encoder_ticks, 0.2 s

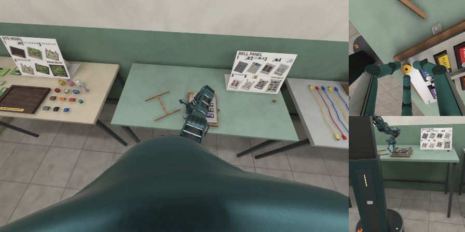R joints 29 39 43 27 -111 44, 490 -173 916, 0 0 -100, 34 -94 0, 32, tips 0 -24 152, 21 12 153, -21 12 152. Torso joints 830. Base. Head -7 62. Camera 94 -8 1706, 47 -5 -88, -12 -99 0
2376,2489,2534,2355,783,2554,32,0,-24,152,21,12,153,-21,12,152,830,0,0,2048,1972,2754

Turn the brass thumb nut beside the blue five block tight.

2333,2570,2372,2170,764,2234,32,0,-24,152,21,12,153,-21,12,152,830,0,0,2048,1972,2754
